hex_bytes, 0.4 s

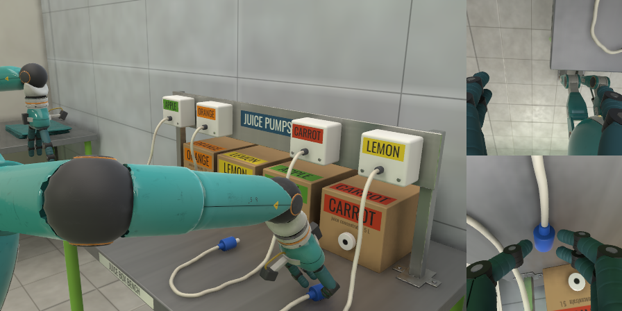R 159 434 674, 37 86 36, -56 -10 82, 29, tips 0 -23 145, 12 24 147, -12 22 146. L -561 329 1168, -1 100 0, 66 1 -75, 126, tips 0 75 145, 12 -74 147, -12 -74 147. Base. Camera 469, 0 27 96, 100 -1 0

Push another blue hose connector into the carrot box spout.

85498153C7E78167F18B180078E80180085D800800870801800800800800800800000800800800800800800800800800800800800
